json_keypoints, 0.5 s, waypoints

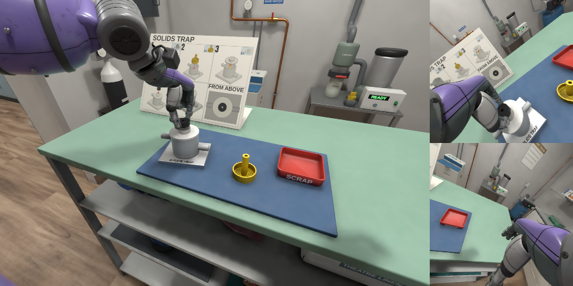R 388 -161 217, 0 0 -100, 91 -42 0, 96, tips 15 -12 123, 21 106 124, 4 106 125, -13 107 122. L 556 259 115, -1 0 -100, -100 6 1, 14, tips 14 -26 124, 15 -66 125, 6 -43 67, -10 -40 59. Head 22 34. Camera 205 33 326, 77 31 -56, 38 -93 0
{"right": {"points": [388.3, -160.6, 336.5, 335.9, -136.2, 216.4, 441.0, -185.2, 216.6], "thumb": [14.9, -12.0, 123.1], "index": [21.1, 105.6, 124.2], "middle": [3.9, 106.3, 125.3], "ring": [-12.6, 106.7, 121.6]}, "left": {"points": [556.2, 259.1, 235.0, 538.8, 259.7, 115.1, 572.3, 257.7, 114.9], "thumb": [14.4, -26.3, 123.7], "index": [14.9, -66.2, 125.3], "middle": [6.4, -43.4, 67.3], "ring": [-9.8, -40.5, 58.8]}, "head": [0.385, 0.595]}

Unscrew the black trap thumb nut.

{"right": {"points": [388.3, -160.4, 336.6, 335.5, -136.8, 216.5, 441.0, -185.0, 216.7]}, "left": {"points": [555.9, 258.4, 235.3, 550.3, 249.8, 115.3, 561.4, 266.5, 115.3], "thumb": [16.1, -33.6, 122.3], "index": [16.2, -56.5, 123.3], "middle": [6.4, -43.5, 63.3], "ring": [-9.9, -41.6, 56.7]}, "head": [0.397, 0.594]}
